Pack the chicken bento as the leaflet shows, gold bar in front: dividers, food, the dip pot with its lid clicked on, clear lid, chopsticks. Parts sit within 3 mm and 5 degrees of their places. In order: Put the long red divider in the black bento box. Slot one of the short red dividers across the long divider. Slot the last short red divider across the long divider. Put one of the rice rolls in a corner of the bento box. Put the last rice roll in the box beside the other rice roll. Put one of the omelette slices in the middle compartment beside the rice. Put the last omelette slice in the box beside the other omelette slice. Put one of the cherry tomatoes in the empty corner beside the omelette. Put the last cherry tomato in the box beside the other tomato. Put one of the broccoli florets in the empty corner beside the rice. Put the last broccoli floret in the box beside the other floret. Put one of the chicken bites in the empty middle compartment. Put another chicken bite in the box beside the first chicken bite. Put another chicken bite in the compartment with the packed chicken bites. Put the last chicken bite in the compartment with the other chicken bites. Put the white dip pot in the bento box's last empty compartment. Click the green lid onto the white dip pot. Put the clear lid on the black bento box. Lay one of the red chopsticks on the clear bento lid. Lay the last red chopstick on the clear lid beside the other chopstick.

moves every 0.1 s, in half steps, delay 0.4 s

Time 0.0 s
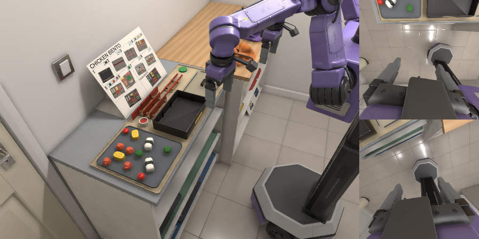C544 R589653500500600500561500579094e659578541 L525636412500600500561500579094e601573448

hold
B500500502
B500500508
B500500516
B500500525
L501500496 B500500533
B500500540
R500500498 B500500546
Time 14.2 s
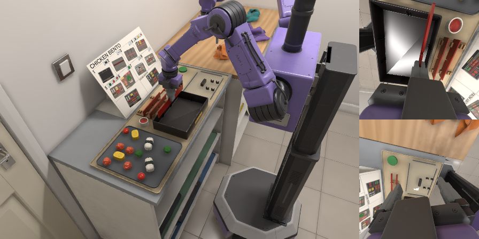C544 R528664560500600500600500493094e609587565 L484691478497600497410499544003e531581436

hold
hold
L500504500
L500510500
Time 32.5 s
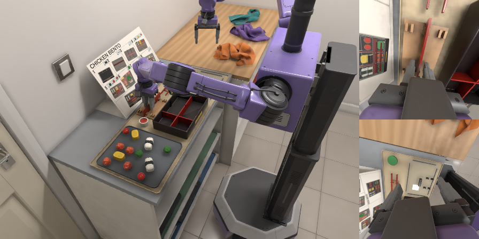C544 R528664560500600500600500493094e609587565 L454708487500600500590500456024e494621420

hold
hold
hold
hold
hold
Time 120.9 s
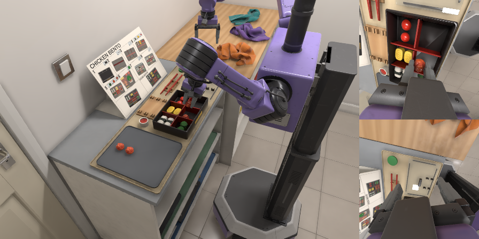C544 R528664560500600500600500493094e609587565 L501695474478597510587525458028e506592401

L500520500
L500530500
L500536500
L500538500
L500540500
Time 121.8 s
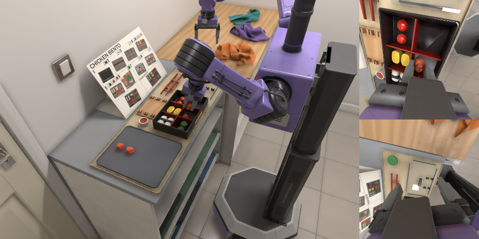C544 R528664560500600500600500493094e609587565 L501700475478597511587524458028e505594404

L496520501e493512511
Le497506505
hold
hold
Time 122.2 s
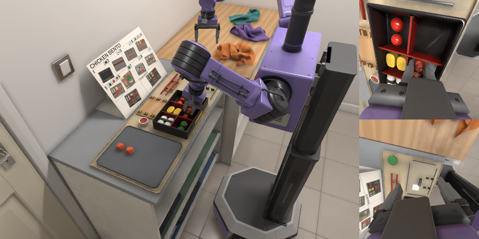C544 R528663560500600500600500493094e609587565 L501707475478597511587524457028e502597407

L502500500500500500510
L502500500500500500503
L500496500
L498474501
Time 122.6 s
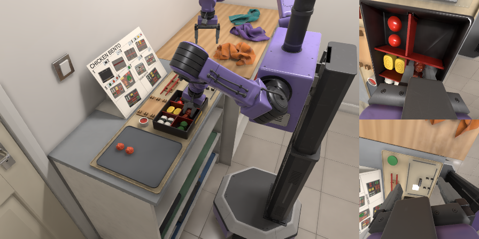C544 R528663560500600500600500493094e609587565 L501709475478597511587525457028e501599409

L498448500
L495416497498496500500e524466454
L487398486499490498500e530464439
L461410466497482495500e523478423
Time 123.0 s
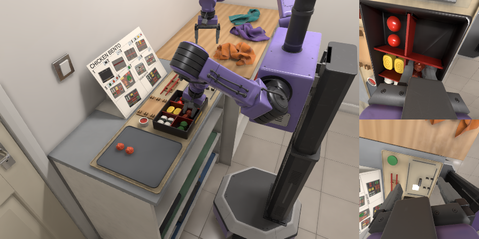C544 R528663560500600500600500493094e609587565 L501709475478597511587525457031e502599409

L433438440496474491500e513496415
L408472421497468489500e503516414
L396496412497466489500e497526421
L393508407497464489500e495532431
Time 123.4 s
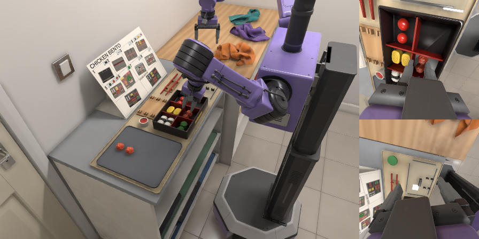C544 R528664560500600500600500493094e609587565 L500698474478597510588524459031e505594403

L393512407497464489500e495534439
L394514405497464489500e495536445
L394516405497464489500e495538453
L393516407497466489500e493536461
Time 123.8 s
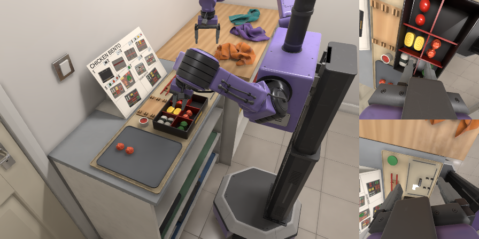C544 R528664560500600500600500493094e609587565 L488691464482598506594519473031e506595389

L393516407499466489500e491536469
L395516408499466489500e489534479
L395520410500464490500e487536486
L400526415500466490500e483538496
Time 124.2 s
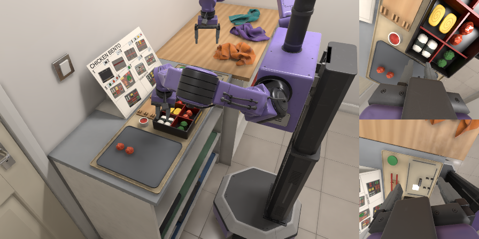C544 R528664560499600500600500493094e609587565 L471693449488599502599512492031e505600379

L406534421500468492500
L424538433502472492500
L442536450501478494500
L466524471
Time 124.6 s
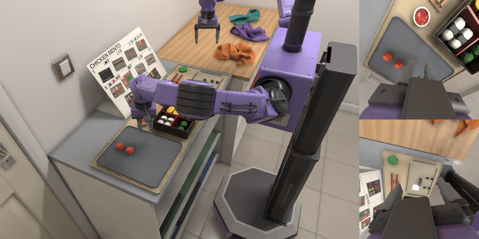C544 R528663560499600500600500493094e609587565 L453695435494600499599506511031e504606375

L483512485
L495504497500498502500
hold
hold
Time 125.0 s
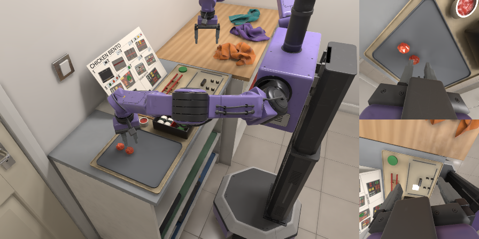C544 R527663560500600500600500493094e609587565 L440701423500600500596500527031e500612376

hold
L500500500500500500513
hold
hold
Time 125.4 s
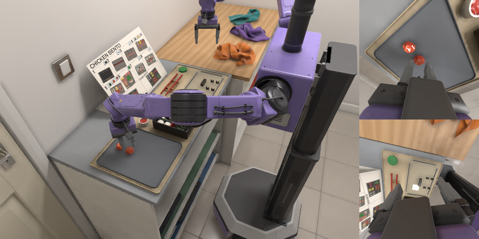C544 R528663560500600500600500493094e609587565 L438703422500600500595500530031e500614376

hold
L500504498
L500510498500498500500
L500522498
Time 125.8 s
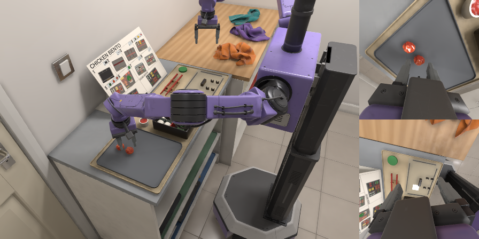C544 R528663560500600500600500493094e609587565 L438703422500600500595500530044e500613376

L500534500
L500538500
L500534500
L500524500
hold
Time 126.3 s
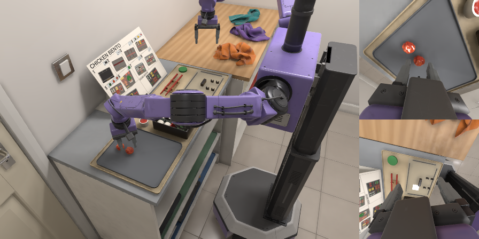C544 R528663560500600500600500493094e609587565 L438705421500600500595500531044e499614377

hold
hold
hold
L500500500500500500481
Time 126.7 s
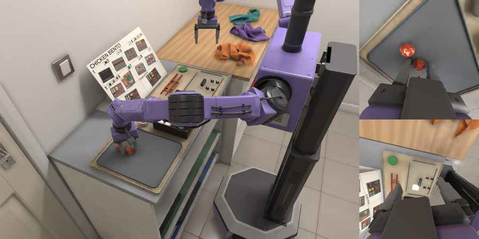C544 R527664560500600500600500493094e609587565 L438710421500600500595500531044e498616378

hold
hold
hold
hold
L500500500500500500495
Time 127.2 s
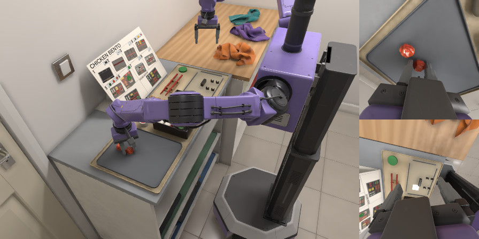C544 R528664560500600500600500493094e609587565 L438710421500600500595500531030e498616378

L500486500
L500460500
L509428506500494502500e518470484
L525404517499484506500e530450481
L551402535496472507500e537438484
L580422553496466509500
L602450569494462509500
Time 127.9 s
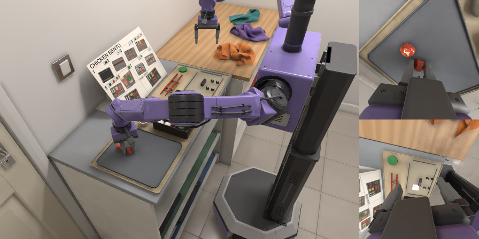C544 R527664560500600500600500493094e609587565 L438709421500600500595500531029e498615378

L614476578493462511500
L620492580491460510500e526428554
L622500580492460508500e524432568
L624502581492460508500e527434583
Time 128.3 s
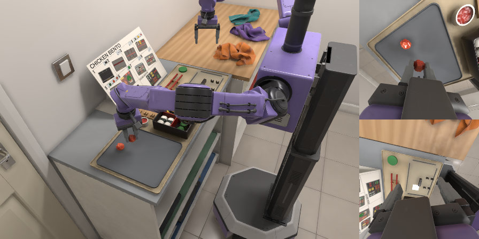C544 R528663560500600500600500493094e609587565 L444694426496600498591505542029e504606375

L625502579492460508500e531436597
L627504579492460508500e535440608
L627504579492460508500e541448615
L625506579492462506500e544458620
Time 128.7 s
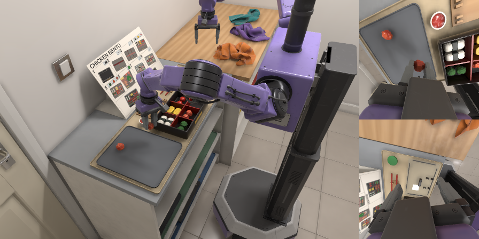C544 R528663560500600500600500493094e609587565 L462691439490599493579512560029e508595382

L621512576490462506500e546470623
L609518568491466504500
L591520556493472504500
L564518539495480503500
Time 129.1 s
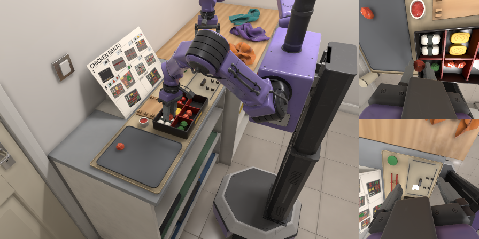C544 R528663560500600500600500493094e609587565 L482691452488598485563519575029e514584399

L538512522
hold
hold
hold
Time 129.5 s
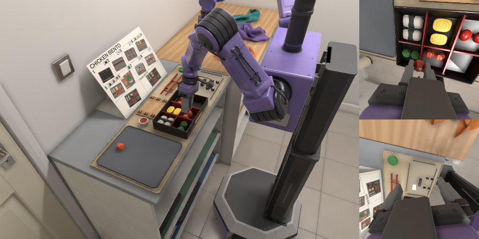C544 R528664560500600500600500493094e609587565 L500693463487597478546526585029e521580418

hold
L500510500500500498500
L500520500
L500530498
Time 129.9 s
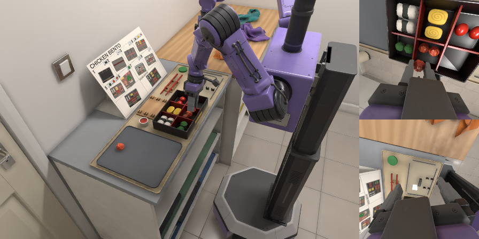C544 R528664560500600500600500493094e609587565 L505695466488596476542527587029e523580423

L500536498
L500538500
L500540500e486520521
L500538500e484520521
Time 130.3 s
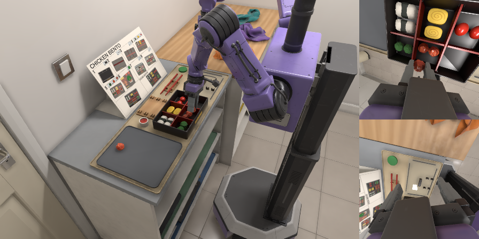C544 R528663560500600500600500493094e609587565 L505696466489596476542526587029e522581423

L500538498e486520521
L499534498e491516520
L499530496e492516516
L499520496
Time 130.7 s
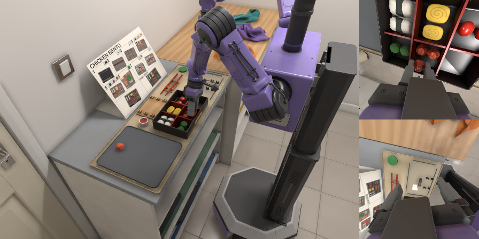C544 R528664560500600500600500493094e609587565 L505702466489596476542526587029e521584427

hold
hold
L500500500
hold
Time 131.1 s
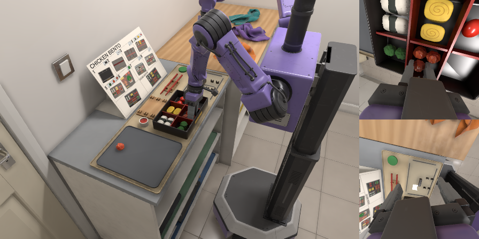C544 R527664560500600500600500493094e609587565 L505708465489596476542526587029e519586430

hold
L500500500500500500510
L500500500500500500503
L500490500
L500472498
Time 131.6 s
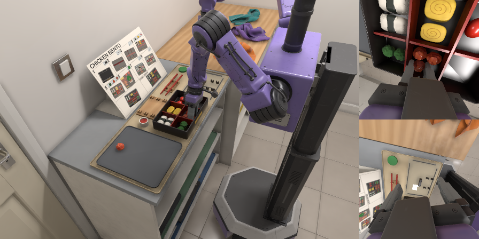C544 R528663560500600500600500493094e609587565 L505709465489597476542526587028e518587431

L500450500502500499500
L501434502509500496500
L506436510516500492500
L514448520526500488500
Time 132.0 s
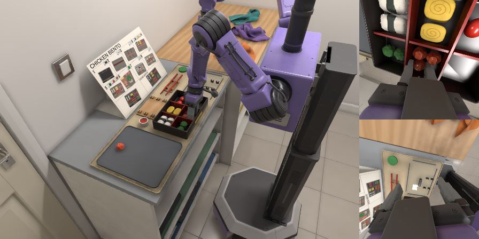C544 R528664560500600500600500493094e609587565 L505708465489596476542526587031e519587431

L519468530531500485500e477500428
L523488539531500483500
L522500536526500486500
L515504524
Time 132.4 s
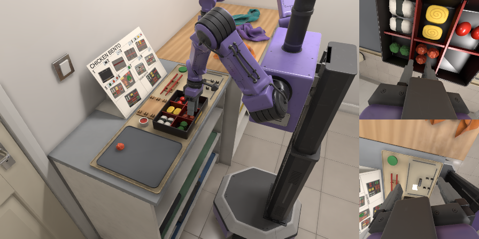C544 R528664560500600500600500493094e609587565 L505699466491598482543520588031e520582423

L507502512
hold
hold
hold
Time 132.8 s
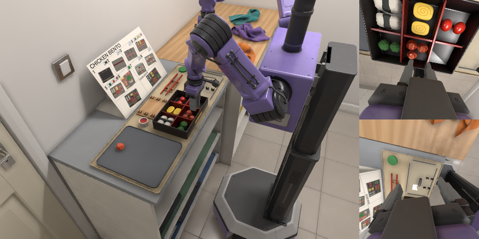C544 R527663560500600500600500493094e609587565 L509697471500600498544502590031e517583413

L500500500500500500469
hold
hold
hold
L500502498
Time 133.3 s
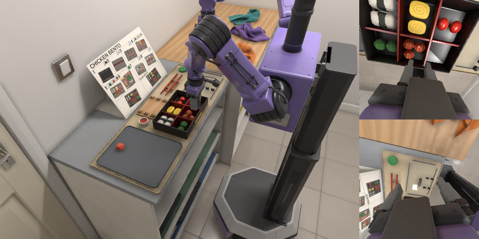C544 R528663560500600500600500493094e609587565 L509697472500600500544500590031e516583412

L500512498
L502524499502500500500
L502540499
L502550499
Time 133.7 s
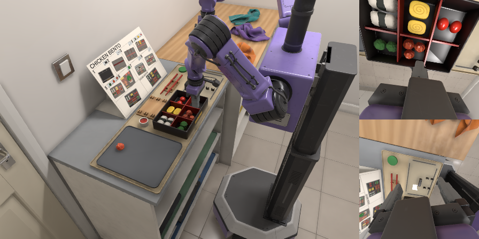C544 R528664560500600500600500493094e609587565 L509697472500600500544500590000e516583413

L500552500
L498548500
L496534501
L491520502
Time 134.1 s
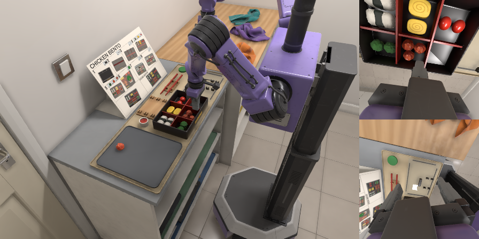C544 R528663560500600500600500493094e609587565 L509701472500600500544500590000e515584414

L487508501
L487502501
L489500501
L496500501
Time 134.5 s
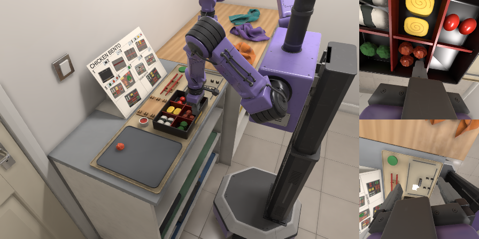C544 R528664560500600500600500493094e609587565 L509708472500600500544500590000e513587420

L500500498
L504500493e498500493
L503500488
L501500488
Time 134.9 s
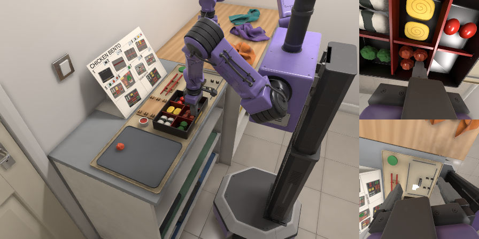C544 R528663560500600500600500493094e609587565 L507709473500600501544499590000e512588420

L499500487
L497500489
hold
hold
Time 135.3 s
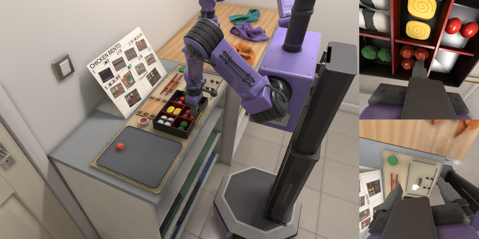C544 R528663560500600500600500493094e609587565 L507709471500600501544499590000e512588419

hold
hold
L499500498
L498500493
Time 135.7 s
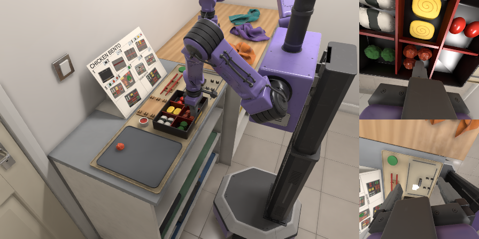C544 R528664560500600500600500493094e609587565 L507709470500600501544499590000e512588418

hold
L499500498
L502500507
L505500514
L507500520
L507500520
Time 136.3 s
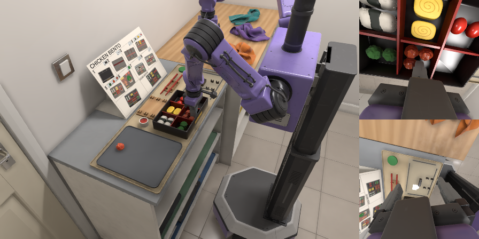C544 R528664560500600500600500493094e609587565 L507709469500600501544499590000e512588417

L502500515
L496500507
L491500502
L490500498
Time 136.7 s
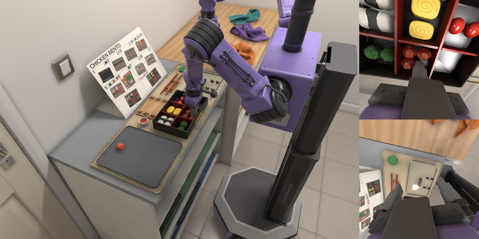C544 R528663560500600500600500493094e609587565 L507709471500600501544499590000e512588419

hold
hold
hold
hold
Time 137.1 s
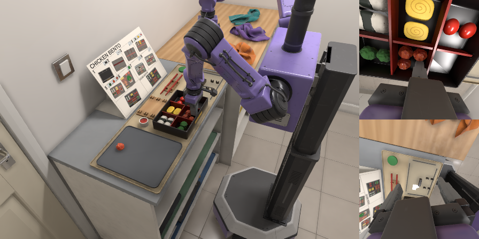C544 R528664560500600500600500493094e609587565 L507709473500600501544499590000e512588420

L502496499
L507488498
L507466498
L502444499500502500500e512480460
L492426492500512500500e508480436
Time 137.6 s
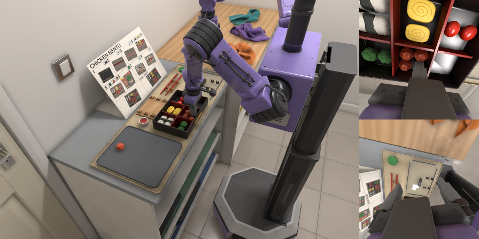C544 R528664560500600500600500493094e609587565 L506709472500600501544499590000e512589420

L478420482500524500500
L457438467500536500500
L439462456500544500500
L434484450498544500500
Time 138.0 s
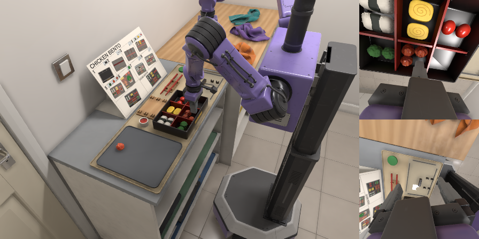C544 R528664560500600500600500493094e609587565 L507703472500600501544499590000e513586417

L439496456498538500500e474530438
L458500469498526500500
hold
hold
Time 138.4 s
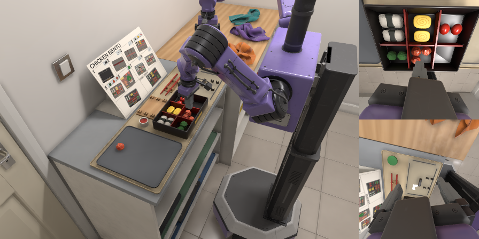C544 R528663560499600500600500493094e609587565 L500694467500600501561499579000e513585404

hold
hold
hold
L478500488500504500540
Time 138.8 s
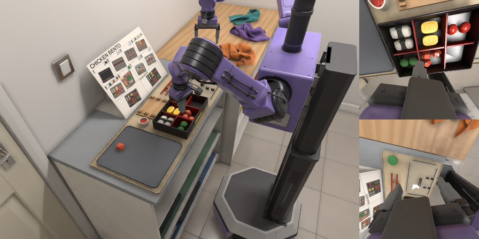C544 R527663560500600500600500493094e609587565 L493693462501600501572499570000e509589395

L456502477500510500540
L425504461500518500535
L404506449500524500500
L389506441500528500500e476548447
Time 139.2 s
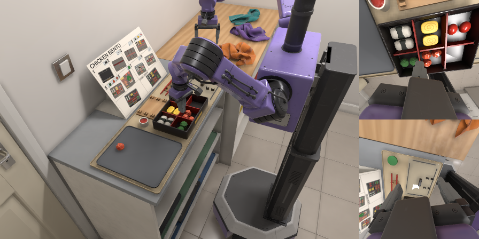C544 R528664560500600500600500493094e609587565 L493693462501600500572499569000e509590395

L382508435500528502500e476552449
L380508435500528502500
L378508434500530502500
L378506434500530502500
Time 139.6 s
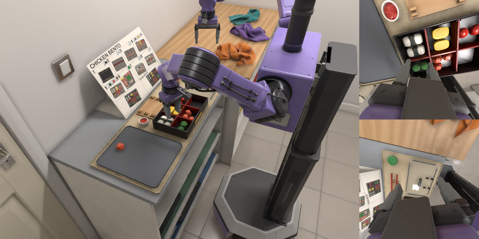C544 R528664560499600500600500493094e609587565 L481694456501600500579499562044e507593390

L378506434500530502500
L378508434500530502500e477550492
L378510434500530502500e475552500
L384520438500528502500e473556510
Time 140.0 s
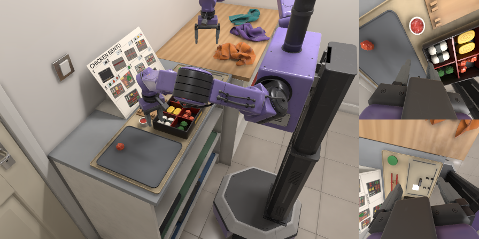C544 R528663560499600500600501493094e609587565 L462695446501600501588499548044e503602383

L392530444500526502500e470556521
L412536455500522502500e474552522
L434534467500518502500
L462524480500512502500
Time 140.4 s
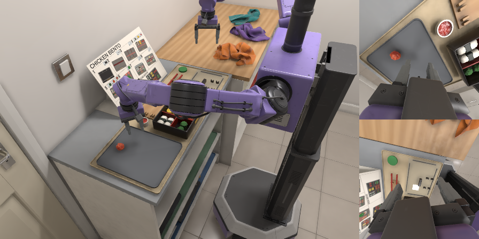C544 R528663560499600500600501493094e609587565 L442697435501600500595499533044e499610381

L482512491
hold
hold
hold
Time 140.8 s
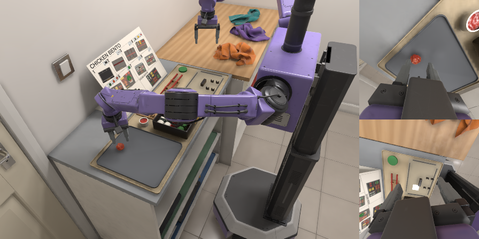C544 R527663560500600500600500493094e609587565 L429702428501600500598499521044e495618384

hold
hold
L500508502500510500500
L500516502500516500500
L500528502500516500500
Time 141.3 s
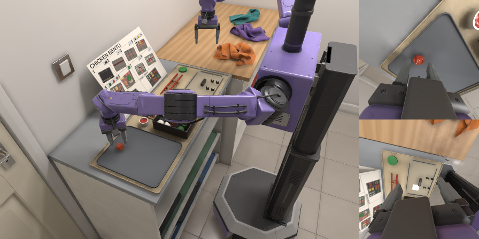C544 R528664560500600500600500493094e609587565 L427703427500600500598500519044e494620385

L498536500
L500536500
L500528500
L500518500
hold
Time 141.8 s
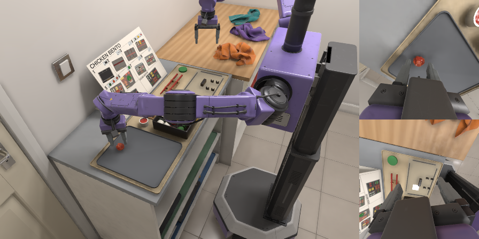C544 R528663560500600500600500493094e609587565 L427705427500600500599500513044e494621386

hold
hold
L500500500500500500481
hold
